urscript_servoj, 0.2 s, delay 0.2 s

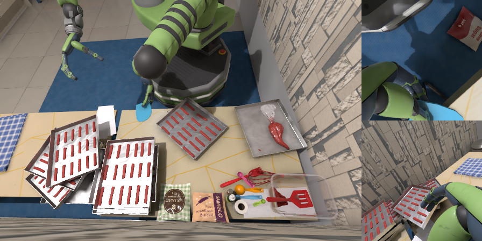R joints -8 41 -3 128 -37 -38 61, 570 13 588, 0 81 -59, 100 -4 -6, 118, tips 15 -28 141, 23 110 144, 6 110 144. L joints 21 86 25 128 38 -87 155, 458 171 333, 81 47 -35, 30 17 94, 27, tips 15 -20 147, 23 -62 144, 6 -62 144. Torso joints 147. Camera 647 750 1117, -28 -41 -87, -72 69 -9
servoj([-0.1405, 0.7197, -0.0560, 2.2283, -0.6460, -0.6686, 1.0683]) # right
rq_move(0) # right
set_thumb([0.015, -0.028, 0.141]) # right
set_index([0.023, 0.110, 0.144]) # right
set_middle([0.006, 0.110, 0.144]) # right
servoj([0.3580, 1.5092, 0.4305, 2.2425, 0.6693, -1.5239, 2.7040]) # left
rq_move(196) # left
set_thumb([0.015, -0.020, 0.147]) # left
set_index([0.023, -0.062, 0.144]) # left
set_middle([0.006, -0.062, 0.144]) # left
set_torso([0.147])

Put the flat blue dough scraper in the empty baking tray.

servoj([0.3603, 1.5043, 0.4283, 2.2414, 0.6662, -1.5178, 2.6984]) # left
rq_move(213) # left
set_thumb([0.015, -0.024, 0.147]) # left
set_index([0.023, -0.056, 0.144]) # left
set_middle([0.006, -0.057, 0.144]) # left
